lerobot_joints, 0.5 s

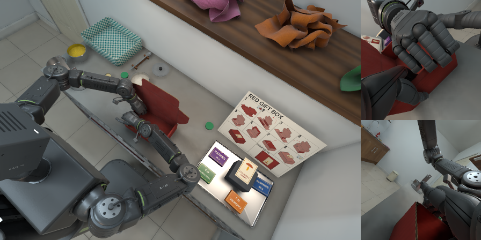R joints 59 29 -95 103 107 -15 -52, 380 110 59, 0 52 -86, -1 86 52, 0, tips 47 83 66, 19 42 56, 4 43 58, -10 40 56, -24 38 50. L joints 63 42 -84 98 83 -61 -37, 461 109 26, 0 21 -98, -1 98 21, 5, tips 14 -32 105, 21 -49 107, 3 -48 107, -11 -63 100, -23 -64 92. Torso joints 684. Base. Camera 206 -308 967, 37 19 -91, 61 -79 8
{"right_j1.pos": 59.0, "right_j2.pos": 29.2, "right_j3.pos": -94.6, "right_j4.pos": 103.0, "right_j5.pos": 106.7, "right_j6.pos": -15.1, "right_j7.pos": -51.7, "right_grip.pos": 0, "right_thumb_x.pos": 46.9, "right_thumb_y.pos": 83.2, "right_thumb_z.pos": 65.5, "right_index_x.pos": 18.8, "right_index_y.pos": 42.3, "right_index_z.pos": 56.1, "right_middle_x.pos": 4.3, "right_middle_y.pos": 43.1, "right_middle_z.pos": 57.6, "right_ring_x.pos": -10.0, "right_ring_y.pos": 39.7, "right_ring_z.pos": 55.8, "right_little_x.pos": -24.3, "right_little_y.pos": 38.4, "right_little_z.pos": 50.5, "left_j1.pos": 63.0, "left_j2.pos": 41.8, "left_j3.pos": -83.6, "left_j4.pos": 98.5, "left_j5.pos": 83.1, "left_j6.pos": -60.6, "left_j7.pos": -37.2, "left_grip.pos": 6, "left_thumb_x.pos": 14.0, "left_thumb_y.pos": -31.6, "left_thumb_z.pos": 104.7, "left_index_x.pos": 21.1, "left_index_y.pos": -49.1, "left_index_z.pos": 106.5, "left_middle_x.pos": 3.0, "left_middle_y.pos": -48.3, "left_middle_z.pos": 106.9, "left_ring_x.pos": -11.0, "left_ring_y.pos": -63.1, "left_ring_z.pos": 100.3, "left_little_x.pos": -23.3, "left_little_y.pos": -63.7, "left_little_z.pos": 91.7, "t1.pos": 684.1, "forward.pos": 0.0, "left.pos": 0.0, "turn_left.pos": 0.0}

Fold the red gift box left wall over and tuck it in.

{"right_j1.pos": 55.2, "right_j2.pos": 28.6, "right_j3.pos": -92.2, "right_j4.pos": 100.3, "right_j5.pos": 108.2, "right_j6.pos": -16.9, "right_j7.pos": -56.4, "right_grip.pos": 0, "right_thumb_x.pos": 45.8, "right_thumb_y.pos": 83.9, "right_thumb_z.pos": 65.8, "right_index_x.pos": 19.3, "right_index_y.pos": 42.4, "right_index_z.pos": 51.7, "right_middle_x.pos": 4.3, "right_middle_y.pos": 43.5, "right_middle_z.pos": 53.6, "right_ring_x.pos": -10.0, "right_ring_y.pos": 39.7, "right_ring_z.pos": 51.5, "right_little_x.pos": -24.3, "right_little_y.pos": 38.4, "right_little_z.pos": 48.7, "left_j1.pos": 62.7, "left_j2.pos": 41.5, "left_j3.pos": -83.7, "left_j4.pos": 97.5, "left_j5.pos": 83.4, "left_j6.pos": -60.5, "left_j7.pos": -38.0, "left_grip.pos": 1, "left_thumb_x.pos": 15.1, "left_thumb_y.pos": -51.2, "left_thumb_z.pos": 96.4, "left_index_x.pos": 18.4, "left_index_y.pos": -36.8, "left_index_z.pos": 101.9, "left_middle_x.pos": 3.7, "left_middle_y.pos": -39.0, "left_middle_z.pos": 102.8, "left_ring_x.pos": -11.1, "left_ring_y.pos": -63.5, "left_ring_z.pos": 100.3, "left_little_x.pos": -23.3, "left_little_y.pos": -63.9, "left_little_z.pos": 91.7, "t1.pos": 683.3, "forward.pos": 0.0, "left.pos": 0.0, "turn_left.pos": 0.0}
